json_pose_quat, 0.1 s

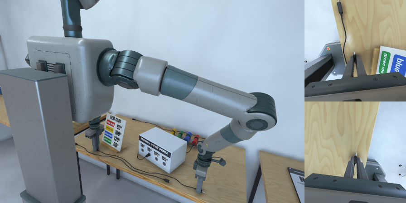R 331 -502 14, 0 0 -100, -100 -3 0, 11. L 320 204 14, 0 0 -100, 100 0 0, 11. Base. Camera -420 -574 739, 84 42 -33, 46 -89 5
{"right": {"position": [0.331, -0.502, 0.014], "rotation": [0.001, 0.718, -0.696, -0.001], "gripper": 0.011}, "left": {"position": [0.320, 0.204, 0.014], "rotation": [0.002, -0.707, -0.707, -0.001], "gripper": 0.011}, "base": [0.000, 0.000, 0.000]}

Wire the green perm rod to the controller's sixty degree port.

{"right": {"position": [0.331, -0.502, 0.020], "gripper": 0.000}, "left": {"position": [0.320, 0.204, 0.019], "gripper": 0.000}}
